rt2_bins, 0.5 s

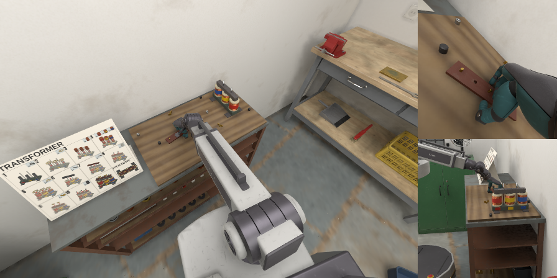R 650 108 13, 1 0 -100, 92 39 0, 24, tips 16 18 106, 17 78 105, 6 36 86, -8 32 78, -19 33 71. Base. Camera 21 149 837, 54 -18 -82, -32 -95 0

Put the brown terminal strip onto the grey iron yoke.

0 128 128 128 128 128 128 253 128 137 125 129 119 126 128 127 125 128 127 125 129 127 125 128 128 128
